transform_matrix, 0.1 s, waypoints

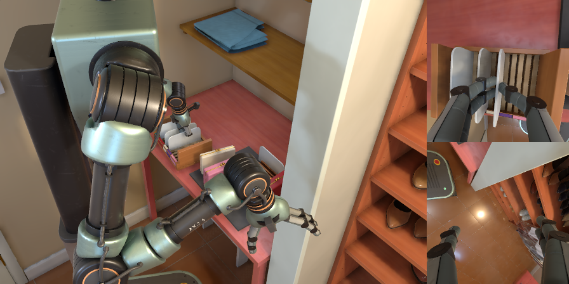R 362 -266 398, 41 0 -91, 91 -5 41, 126, tips 0 -75 146, 12 74 147, -12 74 147. L 221 496 93, 13 24 -96, 37 -91 -18, 0, tips 0 8 145, 12 -8 146, -12 -8 146. Base. Camera 112 -795 1185, 13 74 -66, 99 -17 0
right matrix: 0.043 0.913 0.406 0.362 0.999 -0.048 0.002 -0.266 0.021 0.405 -0.914 0.398; gripper: 0.126; thumb: 0.000 -0.075 0.146; index: 0.012 0.074 0.147; middle: -0.012 0.074 0.147
left matrix: 0.920 0.369 0.133 0.221 0.331 -0.912 0.242 0.496 0.211 -0.179 -0.961 0.093; gripper: 0.000; thumb: 0.000 0.008 0.145; index: 0.012 -0.008 0.146; middle: -0.012 -0.008 0.146
base: 0.000 0.000 0.000

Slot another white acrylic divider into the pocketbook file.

right matrix: 0.043 0.913 0.405 0.362 0.999 -0.051 0.009 -0.266 0.029 0.404 -0.914 0.398
left matrix: 0.920 0.369 0.133 0.221 0.332 -0.912 0.240 0.496 0.210 -0.177 -0.962 0.099; gripper: 0.004; thumb: 0.000 0.010 0.145; index: 0.012 -0.010 0.146; middle: -0.012 -0.010 0.146
